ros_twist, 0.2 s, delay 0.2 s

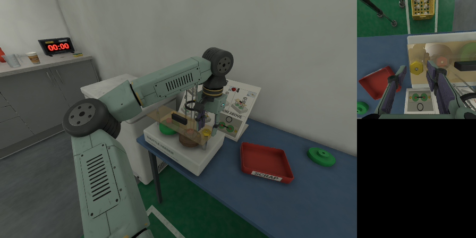R 607 -266 156, 0 -1 -100, 87 49 -1, 48. Base. Camera 239 -27 513, 76 -25 -59, -31 -95 0

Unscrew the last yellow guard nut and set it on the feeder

twist: {linear: {x: -0.002, y: 0.000, z: -0.006}, angular: {x: 0.00, y: 0.00, z: 0.00}}
gripper: {position: 0.024}
cmd_vel: {linear: {x: 0.000, y: 0.000}, angular: {z: 0.00}}
